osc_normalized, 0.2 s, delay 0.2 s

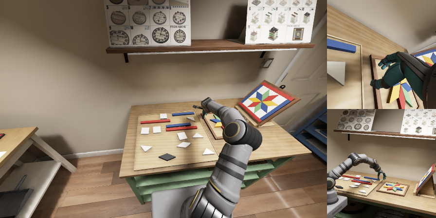R 600 -246 61, 0 0 -100, 73 -68 0, 43, tips 13 11 104, 20 67 105, 6 67 106. Base. Camera 24 148 645, 76 -10 -64, -12 -99 0

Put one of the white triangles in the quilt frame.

[0.035, 0.105, -0.019, -0.002, 0.000, 0.010, -0.07, 0.000, 0.000, 0.000, 0.000, 0.000, 0.000, 0.000, 0.000, 0.000, 0.000, 0.000, 0.000]
